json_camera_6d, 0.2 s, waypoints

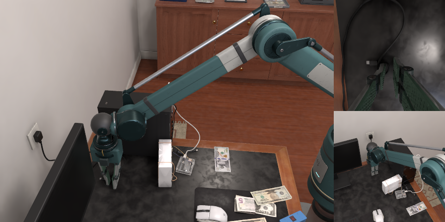R -228 285 1317, 0 78 62, 99 6 -8, 20. Camera 1065, 0 -78 -62
{"arm": {"position": [-0.228, 0.285, 1.317], "rotation": [0.101, -0.619, 0.779, 0.995, 0.064, -0.079], "gripper": 0.020}}

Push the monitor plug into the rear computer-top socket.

{"arm": {"position": [-0.228, 0.285, 1.317], "rotation": [0.101, -0.619, 0.779, 0.995, 0.063, -0.079], "gripper": 0.000}}
